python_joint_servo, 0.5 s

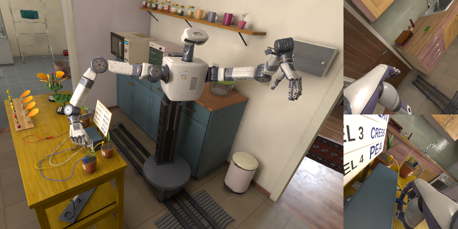R joints 37 102 -108 73 38 48 50, 246 -685 28, 18 9 -98, 97 15 19, 0, tips 17 35 106, 20 56 108, 6 45 63, -10 42 56, -22 41 51. L joints 110 36 -65 71 72 -99 31, 638 248 533, 0 0 -100, -100 0 0, 96, tips 15 12 123, 21 -106 124, 4 -106 125, -13 -107 122, -28 -104 102. Torso joints 717. Base. Camera 1298 -588 857, -80 34 -49, 32 94 12
right.servo_j([0.642, 1.786, -1.880, 1.274, 0.657, 0.832, 0.870])
right.gripper.move(0.000)
right.move_thumb(0.017, 0.035, 0.106)
right.move_index(0.020, 0.056, 0.108)
right.move_middle(0.006, 0.045, 0.063)
right.move_ring(-0.010, 0.042, 0.056)
right.move_little(-0.022, 0.041, 0.051)
left.servo_j([1.924, 0.628, -1.143, 1.243, 1.263, -1.726, 0.541])
left.gripper.move(0.096)
left.move_thumb(0.015, 0.012, 0.123)
left.move_index(0.021, -0.106, 0.124)
left.move_middle(0.004, -0.106, 0.125)
left.move_ring(-0.013, -0.107, 0.122)
left.move_little(-0.028, -0.104, 0.102)
torso.move(0.717)
base.move(0.000, 0.000, 0.000)

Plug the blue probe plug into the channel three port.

right.servo_j([0.639, 1.801, -1.874, 1.307, 0.637, 0.832, 0.839])
right.move_thumb(0.018, 0.043, 0.103)
right.move_index(0.021, 0.048, 0.103)
right.move_ring(-0.011, 0.043, 0.055)
right.move_little(-0.021, 0.040, 0.052)
left.servo_j([1.923, 0.629, -1.142, 1.245, 1.264, -1.726, 0.541])
